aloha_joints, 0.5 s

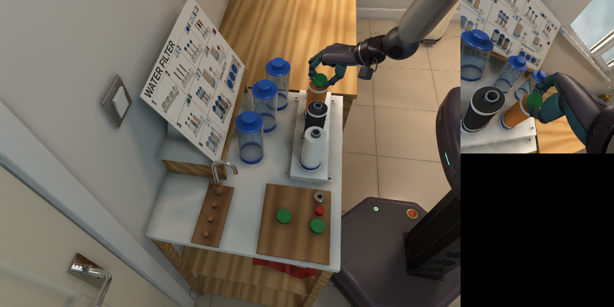R joints 41 28 7 137 -13 -37 1, 427 -191 198, 25 -10 -96, 89 -37 26, 31, tips 16 26 124, 24 72 125, 6 72 125, -10 43 56, -22 42 51. Torso joints 800. Base. Camera 484 546 868, 19 -54 -82, -98 -20 -9
[0.709, 0.481, 0.116, 2.400, -0.232, -0.645, 0.018, 0.32, 0.016, 0.026, 0.124, 0.024, 0.072, 0.125, 0.006, 0.072, 0.125, -0.010, 0.043, 0.056, -0.022, 0.042, 0.051, 0.800, 0.000, 0.000, 0.000]

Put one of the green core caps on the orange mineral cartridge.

[0.711, 0.451, 0.140, 2.312, -0.255, -0.378, 0.067, 0.16, 0.016, 0.045, 0.119, 0.022, 0.062, 0.123, 0.006, 0.062, 0.122, -0.010, 0.043, 0.055, -0.021, 0.042, 0.051, 0.800, 0.000, 0.000, 0.000]
